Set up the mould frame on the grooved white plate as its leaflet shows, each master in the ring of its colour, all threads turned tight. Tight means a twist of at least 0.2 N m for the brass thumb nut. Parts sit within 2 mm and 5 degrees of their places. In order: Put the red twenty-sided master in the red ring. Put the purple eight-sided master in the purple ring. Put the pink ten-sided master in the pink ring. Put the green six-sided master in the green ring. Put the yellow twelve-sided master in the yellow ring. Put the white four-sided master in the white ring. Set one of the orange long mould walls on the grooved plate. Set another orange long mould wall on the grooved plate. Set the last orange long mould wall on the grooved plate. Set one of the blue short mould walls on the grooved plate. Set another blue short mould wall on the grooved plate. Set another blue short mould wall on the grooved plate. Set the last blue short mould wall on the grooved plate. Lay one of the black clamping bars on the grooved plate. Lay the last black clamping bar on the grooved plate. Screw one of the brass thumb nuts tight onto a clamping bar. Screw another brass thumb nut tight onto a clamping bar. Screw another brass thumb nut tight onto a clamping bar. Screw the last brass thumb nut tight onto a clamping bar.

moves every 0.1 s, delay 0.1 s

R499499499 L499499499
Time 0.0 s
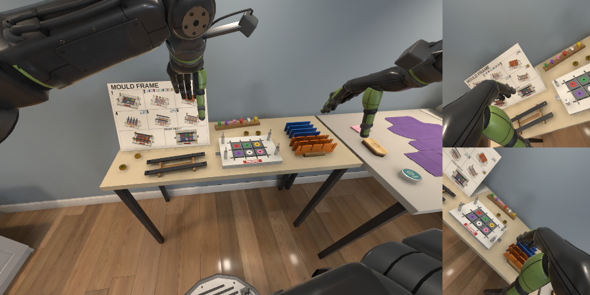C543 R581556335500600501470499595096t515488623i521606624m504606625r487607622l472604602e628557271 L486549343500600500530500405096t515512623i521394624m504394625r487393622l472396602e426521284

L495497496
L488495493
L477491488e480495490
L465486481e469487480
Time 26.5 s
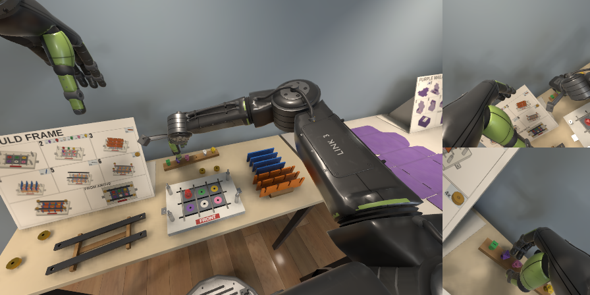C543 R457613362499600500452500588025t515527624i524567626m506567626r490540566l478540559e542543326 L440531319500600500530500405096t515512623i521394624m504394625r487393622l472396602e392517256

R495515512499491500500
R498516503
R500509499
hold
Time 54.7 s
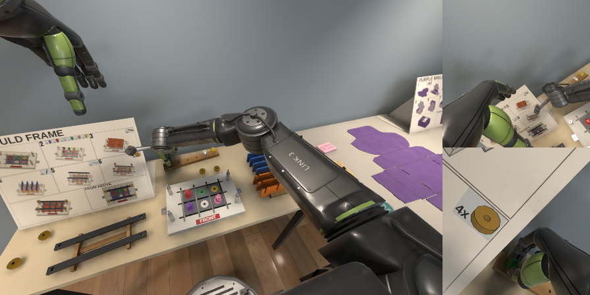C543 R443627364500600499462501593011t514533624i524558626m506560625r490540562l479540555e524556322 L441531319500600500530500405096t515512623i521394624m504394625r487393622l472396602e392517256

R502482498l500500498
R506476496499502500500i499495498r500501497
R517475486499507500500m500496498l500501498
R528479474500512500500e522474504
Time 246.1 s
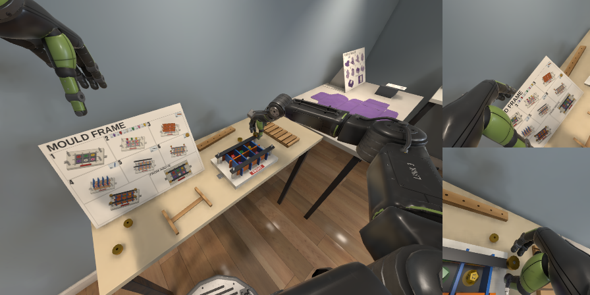C543 R544615399500600500472500596040t515519624i524574626m506575625r490540562l479539556e596560314 L441532319500600500530500405096t515512623i521394624m504394625r487393622l472396602e391517255

R499490499t500501500m500499500r500500502l501499502
R498481500500501500500r500500502l501499503
R494476503500505500500r500500502
R488477507501510500500r500500502
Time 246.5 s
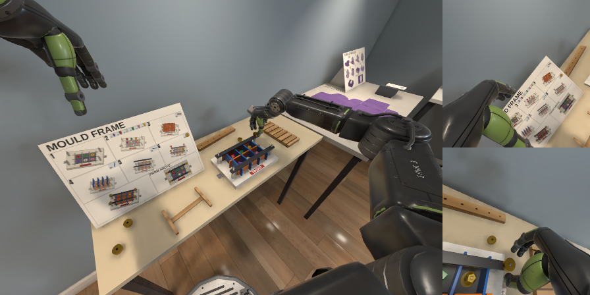C543 R543610399500600500474500596038t515520625i524574626m506573625r490540564l479539559e596557315 L441531319500600500530500405096t515512623i521394624m504394625r487393622l472396602e391517255

R481489512501514500500
R478504514501517500500
R477515514501519500500
R478521514502519499500
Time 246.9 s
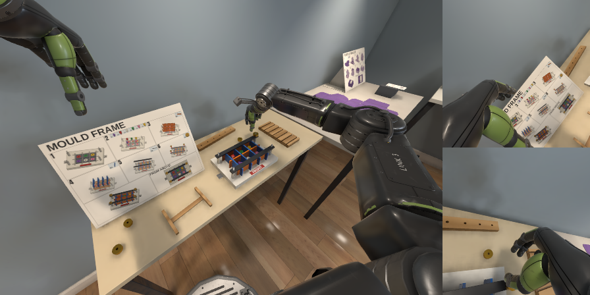C543 R535608405500600501496499600038t515520625i524574626m506573625r490540566l479539560e587556320 L441531319500600500530500405096t515512623i521394624m504394625r487393622l472396602e391517256

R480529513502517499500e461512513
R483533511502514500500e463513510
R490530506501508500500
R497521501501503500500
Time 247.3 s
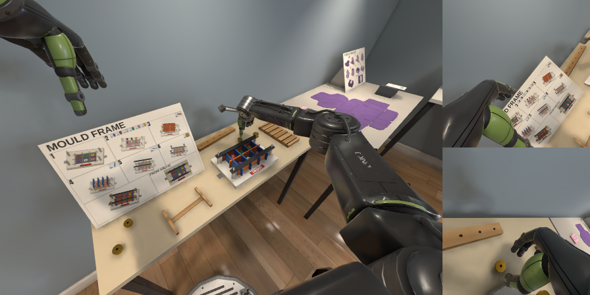C543 R527622411500600503519497598038t515520625i524574626m506573625r490540566l479539560e571561325 L441532319500600500530500405096t515512623i521394624m504394625r487393622l472396602e391517255

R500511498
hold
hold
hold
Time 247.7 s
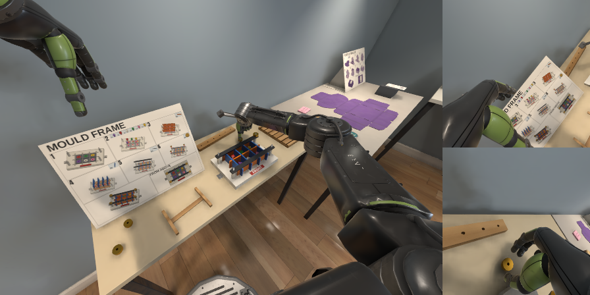C543 R527626411500600503521497598038t515520625i524574626m506573625r490540566l479539560e569564325 L441532319500600500530500405096t515512623i521394624m504394625r487393622l472396602e391517255

hold
hold
R499493497
R497486494499500500500
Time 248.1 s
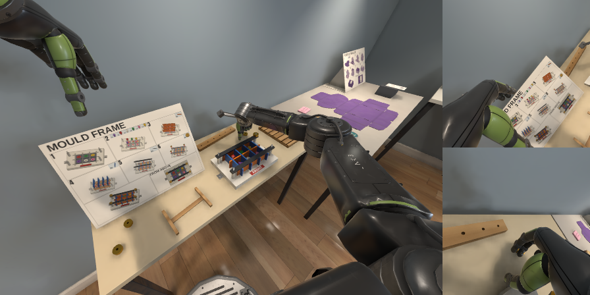C543 R527626411501600503521497598038t515520625i524574626m506573625r490540566l479539560e569564325 L441532319500600500530500405096t515512623i521394624m504394625r487393622l472396602e391517255

R495475489
R493466484498500501500
R492462482
R492464483498500500500
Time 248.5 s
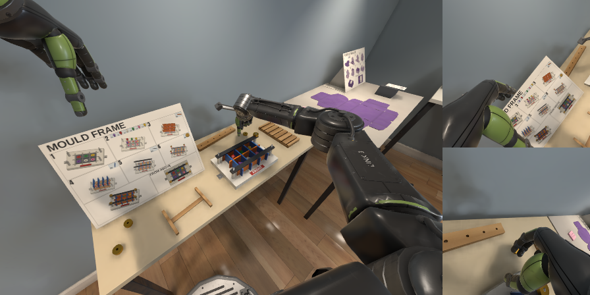C543 R524614406500600501521499598038t515520625i524574626m506573625r490540566l479539560e572559325 L441532319500600500530500405096t515512623i521394624m504394625r487393622l472396602e391517255

R494472487
R496482492e501489499
R498491496
R499497498
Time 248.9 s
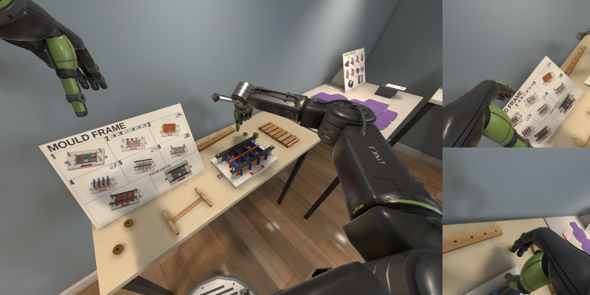C543 R522605401500600500521500598038t515520625i524574626m506573625r490540566l479539560e574554325 L441532319500600500530500405096t515512623i521394624m504394625r487393622l472396602e391518256

hold
hold
hold
B502496500
B507485500
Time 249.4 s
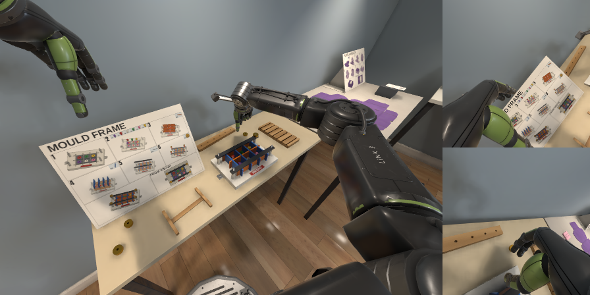C543 R522605401500600500521500598038t515520625i524574626m506573625r490540566l479539560e574553325 L441532319500600500530500405096t515512623i521394624m504394625r487393622l472396602e391517255

B511475499
R505502503499500501500 B512472499
B509480499
hold
